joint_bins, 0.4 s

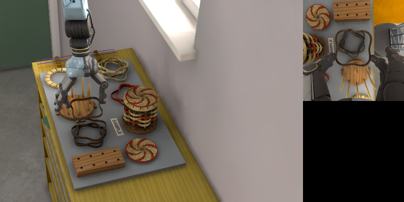R joints -16 61 -2 113 -46 20 -109, 578 45 144, -6 -31 -95, -98 21 0, 102, tips 0 -65 176, 30 100 174, 0 60 178, -30 97 175. Torso joints 857. Base. Camera 118 -1235 1315, 38 66 -65, 89 -45 7

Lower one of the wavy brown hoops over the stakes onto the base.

135 119 147 115 167 161 143 145 128 128 128 128 127 128 128 128 128 128 128 128 128 128 128 128
